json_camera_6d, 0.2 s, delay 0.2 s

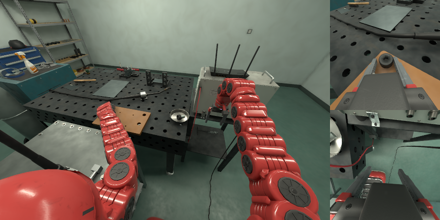R 315 78 711, 0 76 65, 97 17 -19, 80. L -459 -22 932, -35 -5 94, 91 -28 32, 48. Camera 632, 0 -76 -65
{"right": {"position": [0.315, 0.078, 0.711], "rotation": [0.254, -0.632, 0.732, 0.967, 0.168, -0.191], "gripper": 0.080}, "left": {"position": [-0.459, -0.022, 0.932], "rotation": [-0.245, -0.959, -0.140, 0.906, -0.278, 0.319], "gripper": 0.048}}

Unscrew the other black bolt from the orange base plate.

{"right": {"position": [0.316, 0.079, 0.711], "rotation": [0.255, -0.633, 0.731, 0.967, 0.169, -0.191], "gripper": 0.080}, "left": {"position": [-0.457, -0.024, 0.931], "rotation": [-0.021, -0.994, -0.111, 0.999, -0.024, 0.022], "gripper": 0.048}}
